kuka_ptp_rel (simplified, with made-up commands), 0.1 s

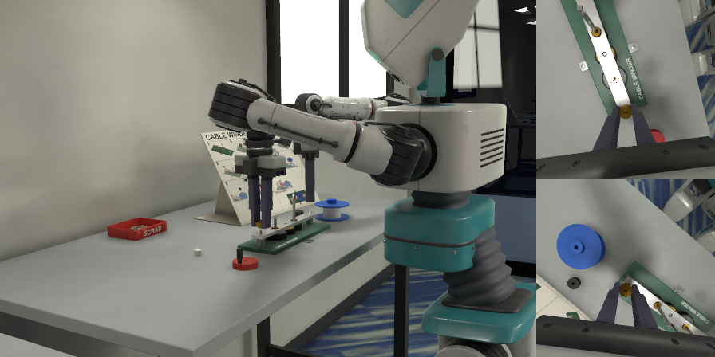R joints 101 31 -90 97 -80 96 -148, 459 -120 89, 0 -1 -100, -56 83 -1, 24. L joints 114 37 -107 106 -73 83 149, 432 150 71, 0 0 -100, -99 11 0, 24. Torso joints 289. Base. Camera -409 1271 394, 58 -80 -15, -81 -59 -2

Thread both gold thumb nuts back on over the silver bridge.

R: PTP_REL {A1 -0.66, A2 -0.16, A3 -0.18, A4 0.12, A5 -0.41, A6 -0.61, A7 -0.37}
R: GRIP(0.0)
L: PTP_REL {A1 -0.01, A2 0.05, A3 0.00, A4 0.03, A5 -0.01, A6 -0.01, A7 -0.02}
L: GRIP(0.5)
